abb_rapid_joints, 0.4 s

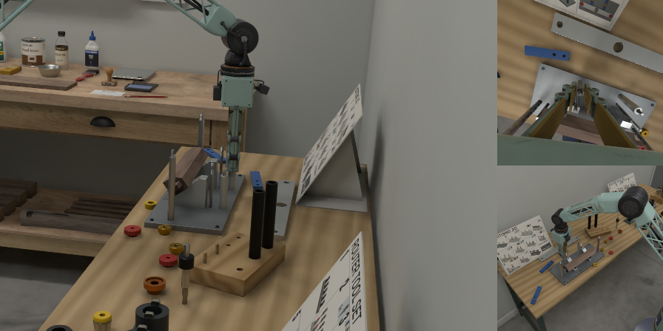R joints 2 41 82 -1 57 10, 910 -39 945, 0 -1 -100, -21 -98 1, 21. Torso joints 13. Camera 386 -1909 1558, 28 91 -30, 96 -27 6
MoveAbsJ [2.2,41.1,81.8,-1.0,57.2,10.2], vmax, fine, tool0;
g_MoveTo 21.1;
Set_torso [13.1];

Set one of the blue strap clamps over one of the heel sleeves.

MoveAbsJ [2.2,41.0,81.6,-1.1,57.4,10.3], vmax, fine, tool0;
g_MoveTo 32.1;
